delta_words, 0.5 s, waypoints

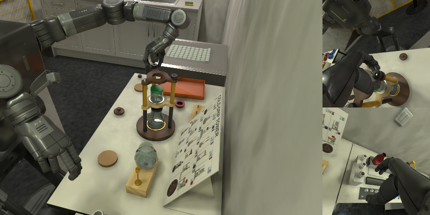R -219 461 364, 0 100 0, 83 0 -55, 69, tips 16 5 124, 21 90 125, 4 89 125, -10 40 66, -21 39 60. L -10 487 949, 0 100 0, 93 0 36, 26, tips 8 -27 123, 23 -67 124, 6 -69 124, -10 -43 56, -22 -42 51. Base. Camera 803, 3 61 79, 100 -4 0

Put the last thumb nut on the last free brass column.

R near 1 close 1t500500500m500499501r500500500l500500500 L up 1 near 2 tipaway 0 open 12t492505499i499492501m498494501r500501500l500500500 B500500500
